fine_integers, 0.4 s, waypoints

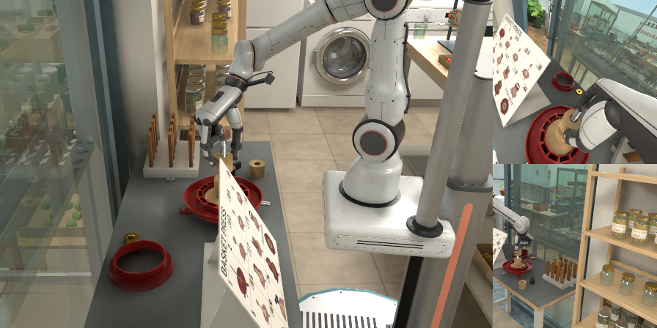R 474 9 183, -15 19 -97, 79 62 0, 27, tips 21 34 176, 22 101 178, 9 64 89, -15 61 79, -31 59 72. Base. Camera 306 1253 870, 7 -87 -49, -100 -10 2
47363,859,18339,-12728,-26210,-1516,2729,2122,3402,17616,2181,10100,17785,940,6423,8863,-1467,6073,7912,-3127,5918,7183,0,0,0

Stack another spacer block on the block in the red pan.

47335,828,15465,-12774,-26276,-1515,1250,2322,4702,17316,2281,8699,17485,938,6425,8854,-1504,6123,7877,-3020,5847,7267,-1,-2,1
